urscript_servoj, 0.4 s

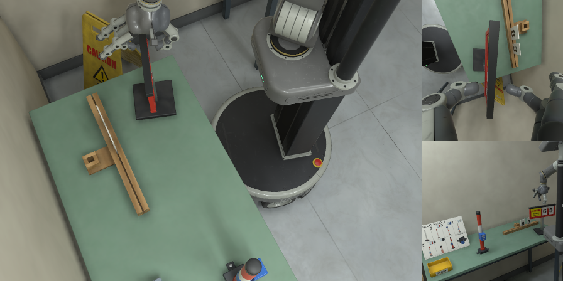R joints -55 -4 -52 118 -21 63 -10, 504 8 328, 18 0 -98, 98 -3 18, 51, tips 0 -38 160, 30 117 163, 0 36 162, -30 120 161. Torso joints 762. Base. Camera 483 737 1310, -10 -39 -92, -98 20 2
servoj([-0.9680, -0.0666, -0.9153, 2.0616, -0.3725, 1.1038, -0.1794])
rq_move(169)
set_thumb([0.000, -0.038, 0.160])
set_index([0.030, 0.117, 0.163])
set_middle([0.000, 0.036, 0.162])
set_ring([-0.030, 0.120, 0.161])
set_torso([0.762])
set_base([0.000, 0.000, 0.0000])

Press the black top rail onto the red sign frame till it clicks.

servoj([-0.8415, -0.2806, -0.6939, 2.1653, -0.5600, 1.0073, 0.0535])
rq_move(168)
set_thumb([0.000, -0.039, 0.161])
set_index([0.030, 0.124, 0.157])
set_middle([0.000, 0.036, 0.163])
set_ring([-0.030, 0.124, 0.158])
